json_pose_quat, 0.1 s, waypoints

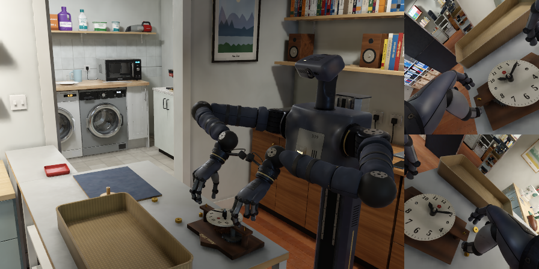R 521 -106 111, 2 0 -100, 100 5 2, 52, tips 15 13 124, 24 80 126, 6 80 126, -10 40 66, -21 39 60. L 511 100 112, 3 0 -100, -100 -5 -3, 52, tips 15 -13 125, 24 -80 126, 6 -80 126, -10 -40 66, -21 -39 60. Base. Camera 1219 914 666, -54 -81 -25, -83 55 1
{"right": {"position": [0.521, -0.106, 0.111], "rotation": [0.007, 0.689, 0.725, 0.006], "gripper": 0.052, "thumb": [0.015, 0.013, 0.124], "index": [0.024, 0.080, 0.126], "middle": [0.006, 0.080, 0.126], "ring": [-0.010, 0.040, 0.066], "little": [-0.021, 0.039, 0.060]}, "left": {"position": [0.511, 0.100, 0.112], "rotation": [0.010, -0.724, 0.690, -0.008], "gripper": 0.052, "thumb": [0.015, -0.013, 0.125], "index": [0.024, -0.080, 0.126], "middle": [0.006, -0.080, 0.126], "ring": [-0.010, -0.040, 0.066], "little": [-0.021, -0.039, 0.060]}, "base": [0.000, 0.000, 0.000]}

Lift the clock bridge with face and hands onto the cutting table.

{"right": {"position": [0.520, -0.106, 0.101], "gripper": 0.042, "thumb": [0.015, 0.018, 0.124], "index": [0.024, 0.075, 0.125], "middle": [0.006, 0.075, 0.126], "ring": [-0.010, 0.040, 0.065]}, "left": {"position": [0.511, 0.100, 0.102], "gripper": 0.042, "thumb": [0.015, -0.018, 0.125], "index": [0.024, -0.075, 0.126], "middle": [0.006, -0.075, 0.126], "little": [-0.021, -0.039, 0.059]}, "base": [0.000, 0.000, -0.001]}
